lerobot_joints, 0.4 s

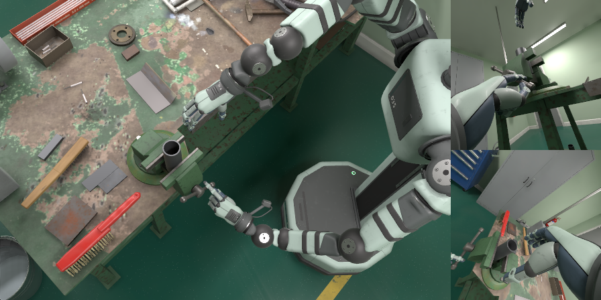R joints 133 -1 49 70 34 -15 -26, 633 44 1147, 16 7 -99, 91 38 17, 75, tips 12 -4 105, 17 83 106, 3 83 105, -11 83 102. L joints 37 25 100 48 -48 -28 -81, 613 113 834, 58 -74 -34, -57 -7 -82, 0, tips 28 -66 79, 32 -98 98, 4 -34 53, -8 -32 49. Torso joints 748. Camera 641 539 2002, -6 -44 -90, -100 3 5
{"right_j1.pos": 132.9, "right_j2.pos": -1.1, "right_j3.pos": 49.0, "right_j4.pos": 69.8, "right_j5.pos": 33.8, "right_j6.pos": -15.1, "right_j7.pos": -26.5, "right_grip.pos": 93, "right_thumb_x.pos": 12.2, "right_thumb_y.pos": -4.5, "right_thumb_z.pos": 104.7, "right_index_x.pos": 17.4, "right_index_y.pos": 82.8, "right_index_z.pos": 105.7, "right_middle_x.pos": 3.0, "right_middle_y.pos": 82.9, "right_middle_z.pos": 105.3, "right_ring_x.pos": -10.8, "right_ring_y.pos": 83.4, "right_ring_z.pos": 102.3, "left_j1.pos": 37.0, "left_j2.pos": 25.3, "left_j3.pos": 100.4, "left_j4.pos": 48.4, "left_j5.pos": -47.6, "left_j6.pos": -28.4, "left_j7.pos": -80.9, "left_grip.pos": 0, "left_thumb_x.pos": 28.0, "left_thumb_y.pos": -65.6, "left_thumb_z.pos": 79.1, "left_index_x.pos": 32.5, "left_index_y.pos": -98.2, "left_index_z.pos": 98.4, "left_middle_x.pos": 4.5, "left_middle_y.pos": -34.2, "left_middle_z.pos": 53.4, "left_ring_x.pos": -8.1, "left_ring_y.pos": -31.9, "left_ring_z.pos": 49.0, "t1.pos": 748.0}

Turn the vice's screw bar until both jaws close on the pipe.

{"right_j1.pos": 133.0, "right_j2.pos": -1.2, "right_j3.pos": 49.1, "right_j4.pos": 69.7, "right_j5.pos": 33.9, "right_j6.pos": -15.3, "right_j7.pos": -26.5, "right_grip.pos": 92, "right_thumb_x.pos": 12.3, "right_thumb_y.pos": -4.2, "right_thumb_z.pos": 104.2, "right_index_x.pos": 17.3, "right_index_y.pos": 83.1, "right_index_z.pos": 105.5, "right_middle_x.pos": 3.0, "right_middle_y.pos": 83.0, "right_middle_z.pos": 105.3, "right_ring_x.pos": -10.8, "right_ring_y.pos": 83.6, "right_ring_z.pos": 102.3, "left_j1.pos": 42.0, "left_j2.pos": 13.2, "left_j3.pos": 125.5, "left_j4.pos": 17.7, "left_j5.pos": -24.7, "left_j6.pos": -54.7, "left_j7.pos": -91.7, "left_grip.pos": 0, "left_thumb_x.pos": 27.8, "left_thumb_y.pos": -65.4, "left_thumb_z.pos": 79.0, "left_index_x.pos": 25.0, "left_index_y.pos": -86.1, "left_index_z.pos": 103.6, "left_middle_x.pos": 4.4, "left_middle_y.pos": -34.3, "left_middle_z.pos": 53.4, "left_ring_x.pos": -8.2, "left_ring_y.pos": -31.9, "left_ring_z.pos": 48.9, "t1.pos": 747.5}
